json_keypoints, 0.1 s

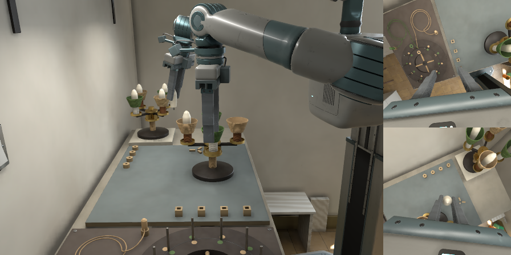R 632 -192 278, 19 -18 -96, -70 -71 0, 27. L 594 299 294, 0 0 -100, -37 -93 0, 70. Base. Camera 760 1056 564, -15 -94 -31, -99 16 -3
{"right": {"points": [608.8, -169.7, 393.6, 648.3, -174.9, 278.0, 615.3, -208.3, 277.8]}, "left": {"points": [594.0, 298.9, 414.4, 577.4, 257.6, 294.3, 610.2, 341.0, 294.5]}, "base": [0.0, 0.0, 0.000]}

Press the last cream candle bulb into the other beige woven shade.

{"right": {"points": [553.5, -119.9, 409.5, 582.3, -134.3, 293.4, 568.3, -148.5, 293.4]}, "left": {"points": [593.8, 299.2, 414.5, 577.4, 257.9, 294.4, 610.1, 341.3, 294.6]}}
